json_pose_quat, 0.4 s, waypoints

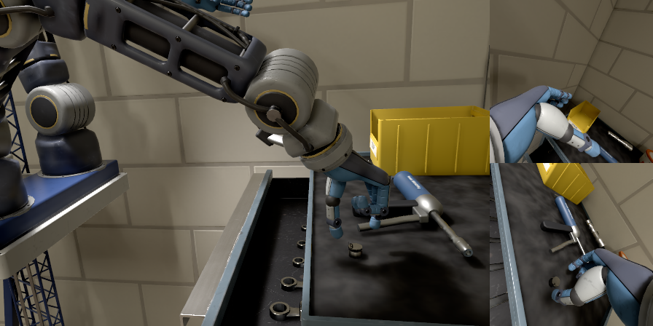R 856 -209 1006, 0 0 -100, 86 50 0, 28, tips 13 12 105, 13 69 105, 5 36 62, -8 34 55. L 635 158 1345, 82 -46 -34, -48 -87 2, 81, tips 13 10 103, 18 -89 104, 3 -89 105, -11 -90 102. Camera 809 -698 1235, -19 94 -27, 98 18 -7
{"right": {"position": [0.856, -0.209, 1.006], "rotation": [0.001, 0.498, 0.867, -0.002], "gripper": 0.028, "thumb": [0.013, 0.012, 0.105], "index": [0.013, 0.069, 0.105], "middle": [0.005, 0.036, 0.062], "ring": [-0.008, 0.034, 0.055]}, "left": {"position": [0.635, 0.158, 1.345], "rotation": [0.154, 0.793, -0.198, 0.555], "gripper": 0.081, "thumb": [0.013, 0.010, 0.103], "index": [0.018, -0.089, 0.104], "middle": [0.003, -0.089, 0.105], "ring": [-0.011, -0.090, 0.102]}}

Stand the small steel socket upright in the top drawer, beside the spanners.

{"right": {"position": [0.856, -0.208, 0.985], "rotation": [0.003, 0.479, 0.878, -0.001], "gripper": 0.019, "thumb": [0.013, 0.017, 0.105], "index": [0.013, 0.061, 0.106], "middle": [0.005, 0.036, 0.061]}, "left": {"rotation": [0.153, 0.793, -0.198, 0.555]}}
